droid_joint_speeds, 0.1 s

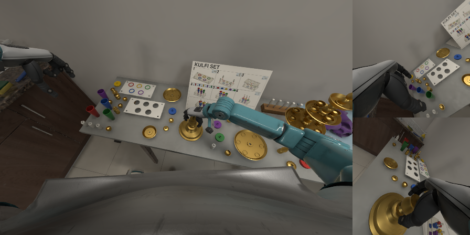R joints 36 40 -62 108 41 -54 10, 406 -108 104, 0 -2 -100, 65 76 -2, 60, tips 15 9 125, 23 84 126, 6 84 126. L joints 32 61 1 125 69 -97 23, 410 350 395, 0 0 -100, -98 20 0, 50, tips 15 -2 125, 15 -91 126, 6 -43 74. Torso joints 440. Base. Head -3 59. Camera 99 -3 662, 52 -3 -85, -5 -100 0

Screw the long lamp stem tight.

[0.85, 0.02, -0.74, -0.64, 2.02, 0.15, -2.48, 0.38, 0.000, 0.000, 0.000, 0.000, 0.000, 0.000, 0.000, 0.000, 0.000, 0.02, 0.00, -0.01, -0.01, 0.00, 0.00, 0.00, 0.48, 0.000, 0.000, 0.000, 0.000, 0.000, 0.000, 0.000, 0.000, 0.000, -0.002, 0.000, 0.000, 0.00, 0.00, 0.00]
